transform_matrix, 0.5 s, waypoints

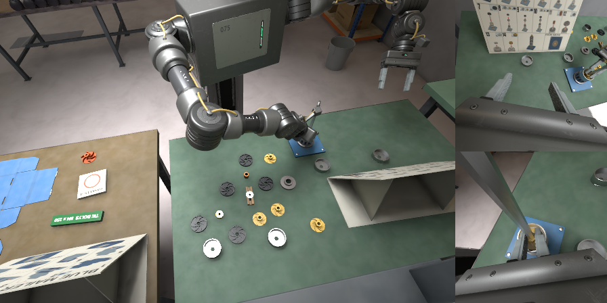R 417 158 77, -20 68 -71, 96 28 0, 16. L 459 464 215, 58 -40 -71, -57 -82 0, 76. Base. Camera 845 -352 790, -55 20 -81, 41 91 -5
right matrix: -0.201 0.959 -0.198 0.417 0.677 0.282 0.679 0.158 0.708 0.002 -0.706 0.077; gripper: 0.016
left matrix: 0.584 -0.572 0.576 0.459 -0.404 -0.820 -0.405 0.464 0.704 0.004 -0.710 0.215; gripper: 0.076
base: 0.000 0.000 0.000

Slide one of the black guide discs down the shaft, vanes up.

right matrix: -0.201 0.959 -0.198 0.421 0.677 0.282 0.679 0.146 0.708 0.002 -0.707 0.091; gripper: 0.031
left matrix: 0.584 -0.572 0.575 0.459 -0.404 -0.820 -0.405 0.464 0.704 0.004 -0.711 0.215
